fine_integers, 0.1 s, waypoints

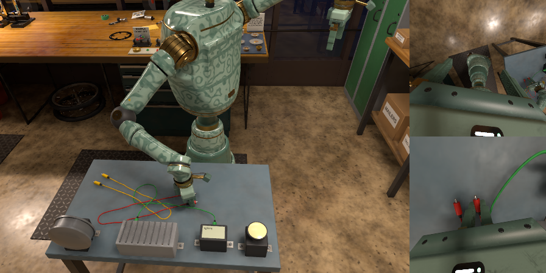R 262 -496 14, 11 8 -99, 72 -69 2, 12. L 511 133 477, 0 0 -100, 0 -100 0, 110. Base. Camera 723 -1021 937, -45 61 -65, 83 56 -4
26204,-49596,1394,-28498,-12247,-2081,1240,51112,13330,47741,31389,0,69,11000,0,0,0

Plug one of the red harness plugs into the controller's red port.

26130,-49873,2831,-29124,-10731,-2164,33,51113,13349,47782,31411,11,-3,11000,-39,30,0
